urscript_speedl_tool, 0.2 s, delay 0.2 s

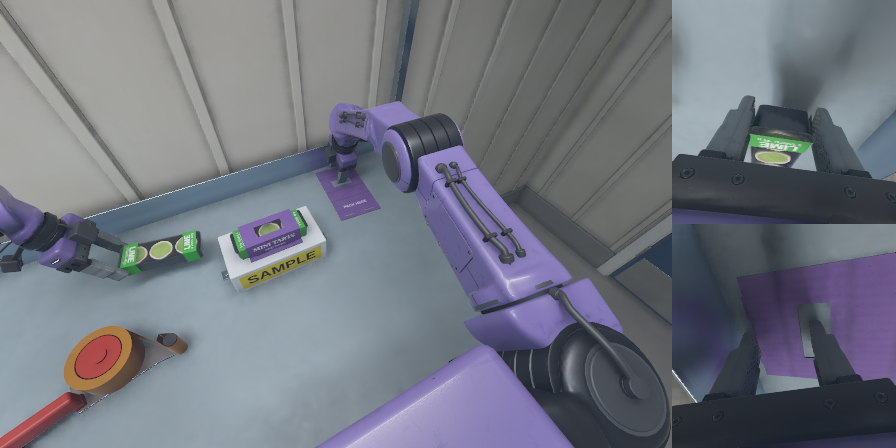R 7 584 678, -11 96 27, 37 29 -88, 50. L -457 531 328, 40 91 14, -30 -1 95, 57. Base. Camera 605, 0 78 63, 100 0 0

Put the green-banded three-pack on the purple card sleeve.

speedl(in_tool([0.000, 0.000, 0.000, 0.00, 0.00, 0.00]), a=5) # right
rq_move(118) # right
speedl(in_tool([-0.099, -0.204, 0.006, -0.02, 0.00, -0.01]), a=5) # left
rq_move(146) # left
set_base([0.000, 0.000, 0.00])
